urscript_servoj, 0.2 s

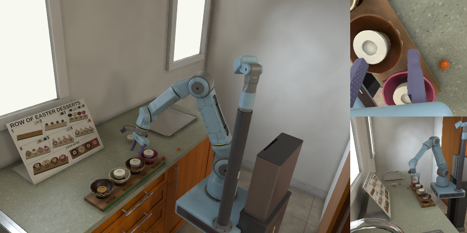R joints -28 19 -8 118 31 42 80, 468 227 112, 10 41 -90, 97 -24 0, 56. Torso joints 510. Base. Camera -422 1034 884, 56 -71 -43, -76 -64 7
servoj([-0.4830, 0.3251, -0.1481, 2.0600, 0.5435, 0.7374, 1.3915])
rq_move(55)
set_torso([0.510])
set_base([0.000, 0.000, 0.0000])

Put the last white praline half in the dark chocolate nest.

servoj([-0.4012, 0.3834, -0.1763, 1.9542, 0.4708, 0.8455, 1.3237])
rq_move(37)
